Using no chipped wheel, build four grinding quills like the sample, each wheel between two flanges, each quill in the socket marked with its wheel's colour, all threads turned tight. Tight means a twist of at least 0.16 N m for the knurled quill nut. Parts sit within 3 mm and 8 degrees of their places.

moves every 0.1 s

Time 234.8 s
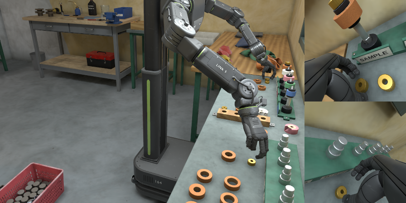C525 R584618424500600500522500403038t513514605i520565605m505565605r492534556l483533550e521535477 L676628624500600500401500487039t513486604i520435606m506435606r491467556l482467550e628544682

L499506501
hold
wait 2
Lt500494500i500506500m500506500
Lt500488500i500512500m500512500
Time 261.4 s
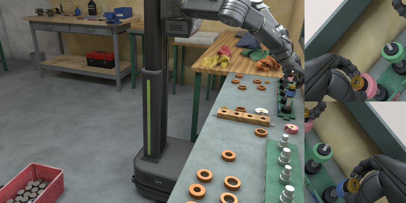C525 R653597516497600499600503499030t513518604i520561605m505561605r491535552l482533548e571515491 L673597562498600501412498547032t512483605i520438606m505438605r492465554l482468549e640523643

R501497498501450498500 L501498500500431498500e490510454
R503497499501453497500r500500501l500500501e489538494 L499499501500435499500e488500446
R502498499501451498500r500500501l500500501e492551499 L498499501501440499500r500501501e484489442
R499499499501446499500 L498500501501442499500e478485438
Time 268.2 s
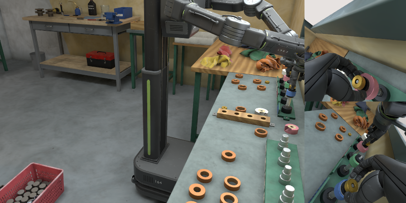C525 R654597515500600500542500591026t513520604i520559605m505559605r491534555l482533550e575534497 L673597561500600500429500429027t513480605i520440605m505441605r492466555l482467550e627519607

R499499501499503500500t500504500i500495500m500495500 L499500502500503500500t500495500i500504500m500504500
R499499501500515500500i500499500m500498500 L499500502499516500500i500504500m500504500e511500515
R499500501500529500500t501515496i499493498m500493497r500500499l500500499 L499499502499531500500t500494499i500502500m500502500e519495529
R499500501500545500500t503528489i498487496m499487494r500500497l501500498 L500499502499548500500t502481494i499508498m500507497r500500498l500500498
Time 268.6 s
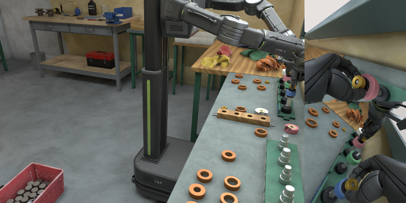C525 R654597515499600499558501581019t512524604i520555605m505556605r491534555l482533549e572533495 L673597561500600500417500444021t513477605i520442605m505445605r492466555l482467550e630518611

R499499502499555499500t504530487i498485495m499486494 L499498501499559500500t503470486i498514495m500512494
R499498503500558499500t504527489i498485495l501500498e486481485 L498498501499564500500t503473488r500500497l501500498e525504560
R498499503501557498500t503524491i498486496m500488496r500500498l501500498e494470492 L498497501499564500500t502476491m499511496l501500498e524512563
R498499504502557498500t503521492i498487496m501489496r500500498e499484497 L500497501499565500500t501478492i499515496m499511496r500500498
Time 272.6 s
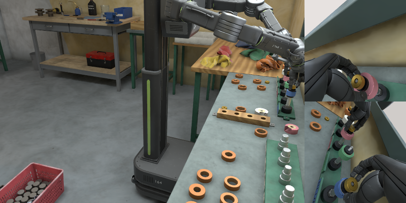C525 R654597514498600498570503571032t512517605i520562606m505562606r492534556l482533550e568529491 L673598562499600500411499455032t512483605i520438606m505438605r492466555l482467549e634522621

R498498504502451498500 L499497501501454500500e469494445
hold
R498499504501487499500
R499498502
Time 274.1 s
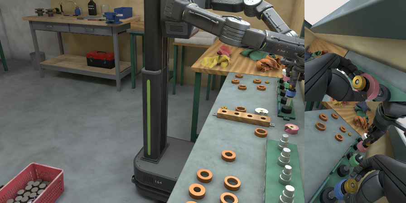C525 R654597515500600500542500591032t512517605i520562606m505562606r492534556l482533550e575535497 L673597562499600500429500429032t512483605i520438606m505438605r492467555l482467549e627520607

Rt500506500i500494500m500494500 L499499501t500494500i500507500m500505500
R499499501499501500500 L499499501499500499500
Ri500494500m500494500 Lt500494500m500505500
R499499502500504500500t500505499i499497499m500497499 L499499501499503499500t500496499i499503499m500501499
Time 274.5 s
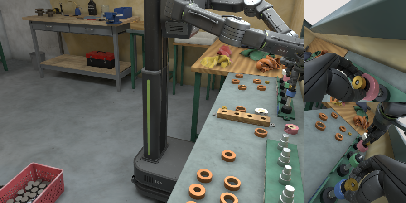C525 R654597515500600499543501590022t512521605i520556606m505556606r492534556l482533550e575534497 L673597561500600500429500429022t512478605i520444606m505443605r492467555l482467549e627520607

R499499502500515500500t501513496i499493498m500494497r500500498l500500498 L499499502500515500500t501489497i499506498m500504498r500499498l501500499e509499515
R499499502500529500500t502520493i499490497m500491496 L499499502500531500500t502482494i498510497m500507497r500500497l501500498
R499499501499544500500r500500497l501500498 L499498501500548500500i499510497
R498499502499555499500t503518494i498490497m500491497l501501498 L499498501499559500500i499511496r500500498l500500498e526493552
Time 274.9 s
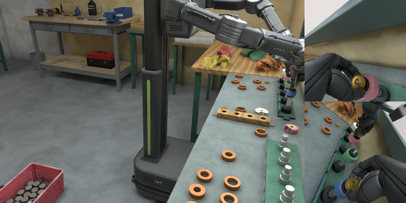C525 R654597515499600498569502572018t512525604i521555605m505555605r492534553l482533548e570532493 L673597562500600501410500457019t513476604i520444606m505445604r492466553l482467548e631517613

R498499503500558499500r500500498 L498498501499564500500r500500498l500500498e527505562
R498499504501557498500t503515495i498491497r500500498l500500498e493470491 L499497501499564500500t501486495i498510497m499505498r500500498e522513566
R498499504502557498500t502514496i499492498m500492498r500500498l500500498e496487496 L499497501498565499500r500500498l500499498
R498499503502561498500m500493498r500500498 L499497501499567499500t501484495i498511497r500500498
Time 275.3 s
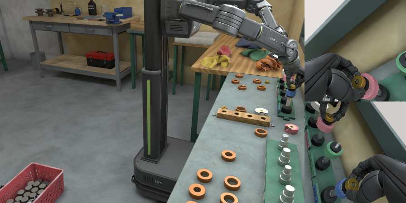C525 R654597515498600498598503518018t511524604i520555605m505555605r492534551l482533546e566523489 L673597562499600501403499525019t513476604i519443605m505445604r492466551l482466545e638518632

R500498502501565497500t503513496i499493498r500500498l500500498 L498497501499568500500t501483494i499512496m500505498r500500498l500499498
R500498501500568497500t504512497m500494498r500500498 L498498501499567500500m500506498r500500498
R501498500499569497500t504511498i498494499l500501498e528515522 L499497501498560500500t502481494i499514496m500507498r500499498l500499498e503499518
R501498501499569498500r500501498e536507529 L501497501498553499500
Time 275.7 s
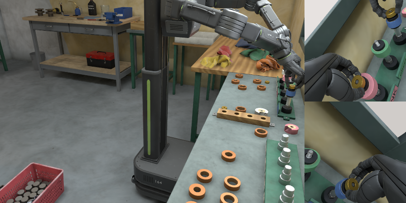C525 R654597515499600500586501449019t512523604i520555605m505555605r492534549l482534544e569527491 L673598562499600502443498582018t512475604i521444605m504446604r492466548l482465543e640517643

R500499501499565499500t503511497i499495499m500495498e542494535 L501497500498549499500t502481493i498514496e500532514
R499499501499559499500t503509498i499496499m500496499l500501499e543484538 L501497500498549499500t502482494i498512497r499499499
R498499501499556500500t503506498i499497499m500497499r499501500e542479542 L500497501498551500500t502485495i498510497m501504498
R498499501499558501500t503505499m500498499l500500501e546474553 L500498502498558500500t502488497i498509498m501503499
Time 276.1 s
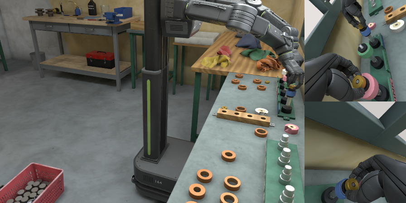C525 R654597515500600501538500408019t512523604i520555605m505555605r492535547l482535543e581524501 L673597562500600502492498600018t512475604i521444606m505446604r491465547l482465543e640527646

R498499501499559501500i499497499r499501501e545473561 L499498502498561501500t501490497i498508498m501502499r500499499
R499498501499545500500t503508498i500496499m500497499e535479552 L497498501497548501500t501492498i498507498m500502500
R500496501499527500500t502512497i499493498m500495498 Lt500493498m500501500
Rt502514496m499494498r500501499
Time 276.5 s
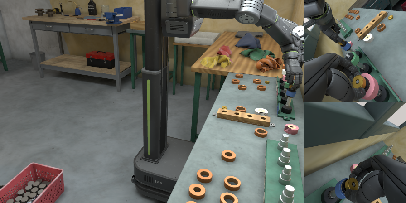C525 R654597515500600500494500400019t513524604i520555605m505556605r491535548l482535544e592516516 L674597562499600500539501592020t513477604i520444606m505446604r491464547l482465543e637535636

Rt502514496i499492498m499493498l500500499 Lt500496499i499506499m500499500r500500501
Lt500494499m500500499l500501501
R498498501500501500500 Lt500493498i499507498m500501499
Rt502513497 L498498501t500492498m500502499
Rt502512497i498493498m500495498 Lt500491498i500508498m500503500l500499500
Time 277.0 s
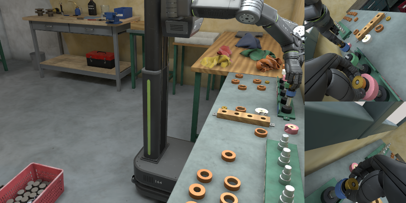C525 R654597515500600500492500400018t513524604i521555605m504555605r491536547l482535543e593516518 L673597562500600500541501591020t512477604i520444606m505445604r492464548l481466543e637535636

Rt502511497r500500499 Lt500489497
Rt502509498i499495499m501496499 Lt501487497i499509498m500504499r500499499
Rt502508498m501497499 L497497501t501488497
Rt501507498 Lt501489497i498508498m500503499
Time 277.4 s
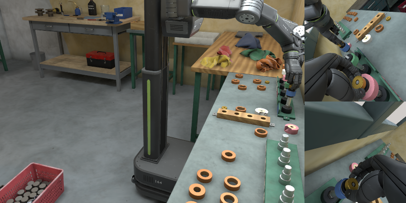C525 R654597515500600500492500400019t513524604i520556606m505556606r491536547l482535543e593516518 L673597562500600500541500591019t512477604i520444606m505446604r492463547l481465543e637535636

R499498501t501506499i499496499m500497499r500500501 Lt501491498i499507498m500502499
Rt501505499l501500501 Lt501493498i499506498
Rt501504499r500499502l501499502 Lt501494499i500505499m500501500r500501501l501501500
Ri499497499m500498499r500499502 Ll501501501
Rr500499502l500499502 L498497501r500501502
hold
Rt500502500i500498500m500499500 Lt500497499i499503499m500501499r500500501
R498498500500499500500t500499500i500499500m500499500r500500499l500500499 L498498501500499500500t500501500i499500500m500500499r500500499l500500499
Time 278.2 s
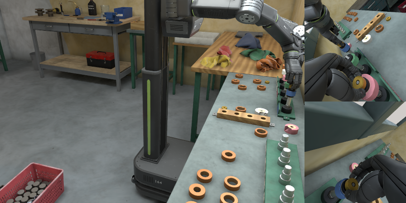C525 R654597515500600500492500400020t513523605i520556606m505556605r492535550l482533545e593516518 L673597562500600500541500591020t512477605i521444606m505445605r492465549l482466544e637535636

R498498500500490500500i500501500m500501500 L498498501500491500500i500499500m500499500
R498498500500476500500t500498500i500502500m500502500 L498498501500478500500t500501500i500498500m500498500
R499499501500461500500t500498500i500503500m500503500 L498498501501464499500t500502500i500497500m500497501
R498499501500448500500t500497500i500503500m500503500 L498498501501451499500t500503500i500497500m500497500
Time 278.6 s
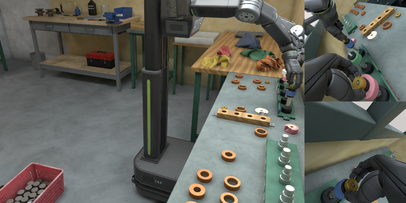C525 R654597515500600500511500401025t513521605i520558606m505558606r492535549l482533544e591513514 L673597562500600501523499597024t512479605i520442606m505443605r492465548l482466543e638534641

R498500501500441500500t500496500i500504500m500504500r500500502l501500501e470499458 L497498500500446500500t500504500i500495500m500495501r500500502l500501502
R497499501500438500500t500497500r500498503l500500503e462508452 L496498499498445500500t501503500i500497499m500496500r500502503l500501504
R498499500500437500500e458517452 L495499499498447501500r500501505e503469501
R498499499500434500500r500499503 L496499499498445501500e501487496
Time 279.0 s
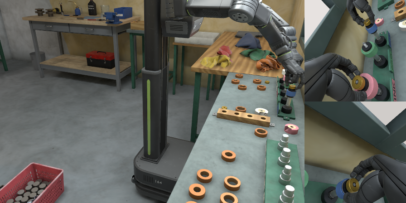C525 R654597516499600500569500428032t512517605i520562606m505562606r492533552l482533547e581513501 L673597562501600502466498594032t512483605i520438605m505438605r492466551l482467546e640522647

R498499499500432499500l500500501e462511466 L497499499498440501500r500500502l500500501e499503491
R498499500501432500500m500499500r500500502l501500501e468508474 L500497499498435499500i500501500m500501500r500500502l500500501
R498499500501436499500l501500501 L501497499498432498500m500501500
R500498499501444498500r500500502l500500501e488508490 L501497499498431498500r500500502l501501503
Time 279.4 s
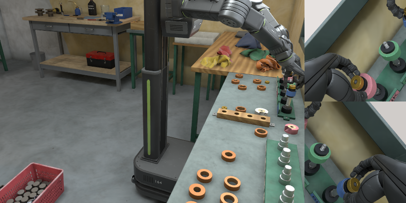C525 R653598516497600499600503493032t512517605i520562606m505562606r492533554l482533548e571516491 L672597562498600501415498553032t513483605i520439605m505438605r492466554l481467548e640524643

R502496498501451497500l500500501 L501498500499432498500r500500502e490507454
R502497499501453498500r500501501l500500501e491538495 L499499501500436499500l501500501e487496445
R501498500501450499500e494550500 L498500501501441499500e482489441
R499499500501444499500l500500501 L498499501502442500500e478486438
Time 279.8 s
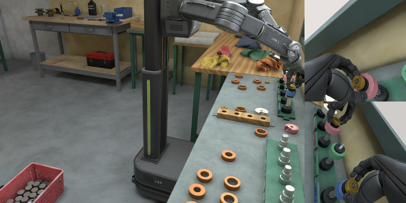C525 R654597515498600498590503544032t512517605i520562606m505561606r492534555l482533549e568523490 L673597561499600499401499486032t513483605i520439605m505439605r492466556l482467550e637524628

R498499500501437499500 L499500502502439500500e469487431
R498498502502442498500 L499498501501445500500l500500501e466490435
R499498504502459498500 L499496500500462499500
hold
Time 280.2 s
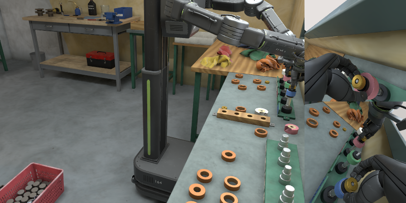C525 R654597514500600499549501587032t512517605i520562606m505561606r492534555l482533550e574534496 L673597561500600500425500434032t513483605i520439605m505439605r492466556l482467550e629520610

L498496501500492500500
R498498503500497500500
hold
R499499501
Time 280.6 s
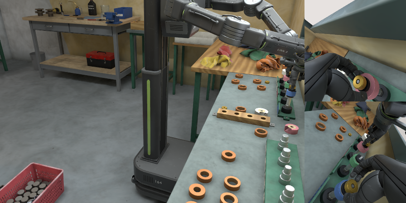C525 R654597515500600500542500591032t512517605i520562606m505561606r492534555l482533550e575534497 L673596561500600500429500429032t513483605i520439605m505439605r492466556l482467550e628520607

hold
hold
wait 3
L500500502
hold
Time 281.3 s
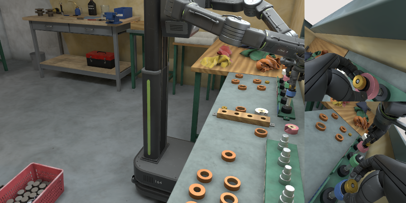C525 R654597515500600500542500591032t512517605i520562606m505561606r492534555l482533550e575534498 L673597561500600500429500429032t513483605i520439605m505439605r492466556l482467550e627520607

hold
hold
R499499501t500503500i500495500m500497500 Lt500497500i500502500m500502500
R499499501499501500500t500506500i500493500m500494500 Lt500494500i500504500m500505500
Li500504500
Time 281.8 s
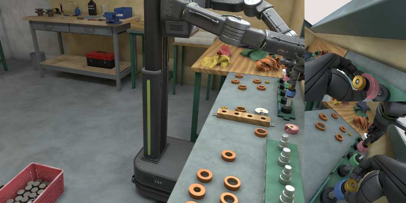C525 R654597515500600500542500591024t513520605i520557606m505557606r492534555l482533550e575534498 L673597561500600500429500429026t513480605i520441605m505442605r492466556l482467550e627520607

R499499501500503500500t500503499i500497499m500498499 L500499502500503500500t500495500i500505500m500505500
R499499501500515500500t501508498i499495498m500496498 L500500502500515500500t500495499i499502500m500502500l500500499e508498514
R499499501500529500500t501515496i499492498m500493497r500500498l501500498 L500499502500531499500t501483495i499507498m500506498r500500498l500500498e517494527
R499499502499545500500t502522493i498489497m500489496 L499499501499548499500t503473489i498512496m499511495
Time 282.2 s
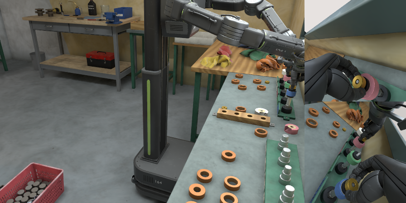C525 R654597515499600499558501581019t512523604i520554605m505555605r492534554l482533549e573533495 L673597562500600501417500444019t513475604i520443605m505445605r492466555l482467549e630519611

R499498502499555499500t503524491i498487496m499488495r500500497 L498498501499559500500t502477491m499510495r500500497l501500498
R499498503500558499500t503522492l500500498e486481485 L498498501499564500500t502480493m500509497l501500498e525503560
R498499503501557498500t503518494i498489497m499491497r500500498e493471491 L499498501499564500500t501483494m501507498r500500498e522513563
R498499504502557498500t503515495i499491497m500492497r500500498l500500498e497484496 L500497501499565500500t501484494i499511497m501506498r500500498l500500498
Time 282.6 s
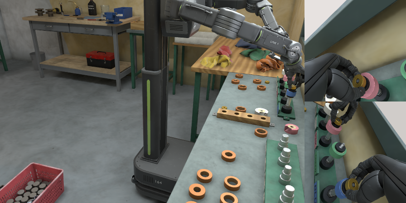C525 R654597515498600498594503533018t512524604i520554605m505555605r492534552l482533547e566526489 L673597562499600501400499507018t513475604i520443605m505446604r492466552l483467547e637517627

R498499503502560498500t503513496i499492498m500494498r500500498 L500497501499567499500t500486495i499509498m500505498r500500498l500500498
R499498502501564497500t503510497i499494498m500495498r500500498l501501498 L499498501499568499500t500488496i499508498m500504498r500500498
R501498501500566497500t503509498m500496499r500500498 L498498501499566500500t500490497i499507498m500503499r500500498l500500498
R501497500499567497500t503508498r500500498l500501498e525514520 L499498502499560500500t500491497i499508498r500500498
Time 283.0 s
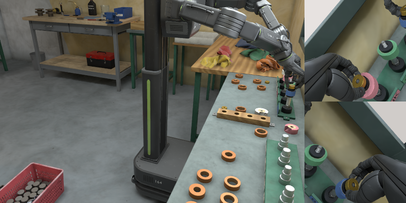C525 R654597515498600500594502467019t512523604i520554605m505555605r492534549l483534545e567526490 L673597562499600502430498572018t513475604i520442605m505446604r492466550l482467545e640517641

R501498500499567498500t503509498r500501498e534508528 L500497501498553499500t500490497r500500498l500499498e502510515
R500498501499565499500t503511498m500495499e542495535 L501497500498548499500t500488497i499510498m500505499r500499498
R499498501499560499500l500501499e544485539 L501497500498548499500t501486496i499511497m500506498e498548512
R498498502498556500500r500501499e544479543 L500498502498550500500l500499499
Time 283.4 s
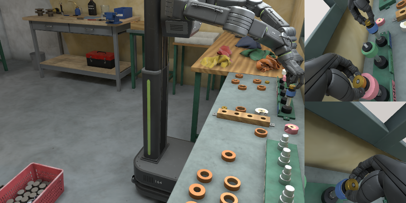C525 R654597515500600501553501415019t512523604i520554605m505555605r492535548l482535543e578526498 L673597561500600502477498597018t512475604i521443605m505446605r492466548l482466543e640522646

R498499501499557501500t503509498i499494499e545475551 L500498503498557500500t501487496i498508498m500504498r499499499
R498499501499559501500t503508498i499495499m500496499e546474561 L499498503498561501500t501489497i498507498m500503499
R499498500499547500500t503506498r499501500e536479553 L497498501498550501500t501490497i498506498m500502499
R499497501499530500500t502505499i499495499m501497499l500499501 Lt500491498r500499500
